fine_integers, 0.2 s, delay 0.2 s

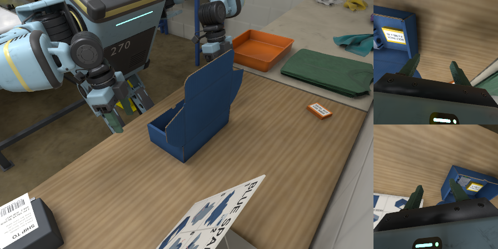R 409 -290 162, 18 9 -98, -47 88 0, 66. L 469 120 135, 29 -4 -96, 10 99 -2, 76. Base. Camera 877 -552 595, -49 55 -68, 77 64 -4
40921,-28963,16171,-7139,28552,677,6560,46874,11979,13502,1396,28440,-429,7559,0,0,0

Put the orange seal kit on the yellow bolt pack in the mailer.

40931,-28935,16236,-7138,28549,658,6559,51664,20238,13102,1803,27157,-541,7859,-11,-15,0
